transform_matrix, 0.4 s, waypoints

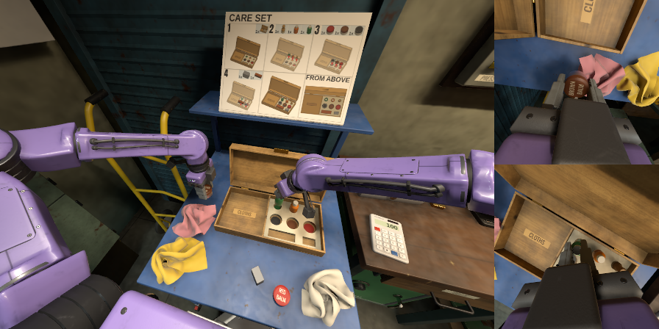R 506 3 929, 31 29 -90, 67 -74 0, 17. L 445 268 926, 0 0 -100, -100 -3 0, 44. Base. Camera 130 23 1412, 69 20 -69, 27 -96 0
right matrix: 0.672 0.670 0.315 0.506 0.605 -0.742 0.289 0.003 0.427 -0.004 -0.904 0.929; gripper: 0.017
left matrix: 0.031 -1.000 -0.005 0.445 -1.000 -0.031 -0.004 0.268 0.004 0.005 -1.000 0.926; gripper: 0.044
base: 0.000 0.000 0.000

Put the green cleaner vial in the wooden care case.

right matrix: 0.675 0.666 0.317 0.508 0.601 -0.746 0.287 0.003 0.428 -0.003 -0.904 0.927; gripper: 0.011
left gripper: 0.038
